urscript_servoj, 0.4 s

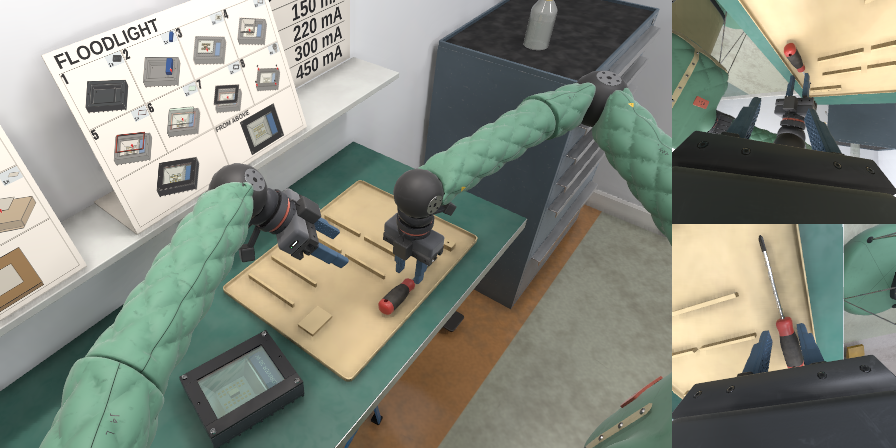R joints 101 36 -95 123 -82 87 -10, 601 -30 57, 0 0 -100, -99 -11 0, 36. L joints 121 52 -111 110 151 -71 106, 640 135 215, -36 -61 -71, 86 -50 0, 62. Torso joints 454. Camera 150 557 863, 56 -48 -68, -67 -75 -2
servoj([1.7707, 0.6197, -1.6502, 2.1389, -1.4230, 1.5180, -0.1728]) # right
rq_move(172) # right
servoj([2.1116, 0.9082, -1.9345, 1.9285, 2.6430, -1.2402, 1.8508]) # left
rq_move(111) # left
set_torso([0.454])

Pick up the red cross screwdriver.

servoj([1.7312, 0.6174, -1.6737, 2.1468, -1.4750, 1.4956, -0.1756]) # right
